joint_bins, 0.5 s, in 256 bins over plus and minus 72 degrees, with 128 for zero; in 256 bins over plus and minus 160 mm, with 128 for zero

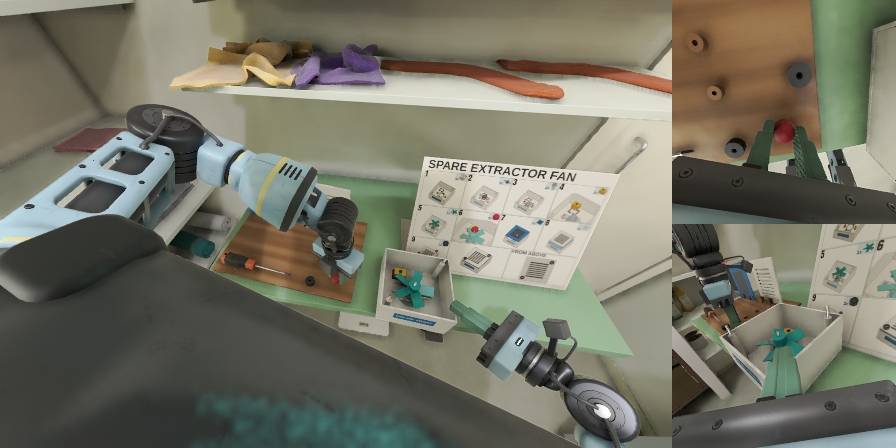R joints 3 24 -6 123 -101 53 -54, 388 -125 950, 47 84 -25, 87 -49 0, 0. L joints 105 35 -117 114 -99 66 -112, 380 148 895, -1 0 -100, -22 -97 1, 24. Torso joints 496. Base. Camera 114 33 1419, 61 27 -74, 41 -91 0

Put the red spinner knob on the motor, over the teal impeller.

128 128 128 129 128 128 129 0 139 115 139 123 146 138 144 1 127 128 128 128
